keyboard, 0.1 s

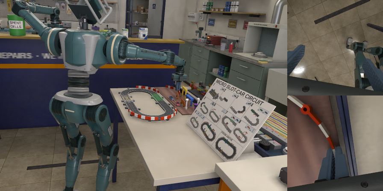R 300 563 1833, 0 100 0, 96 0 28, 3. L -663 262 1962, 0 100 0, 94 0 -33, 110. Base. Camera 581, 2 33 95, 100 -6 0

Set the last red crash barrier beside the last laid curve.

R> r5 x3
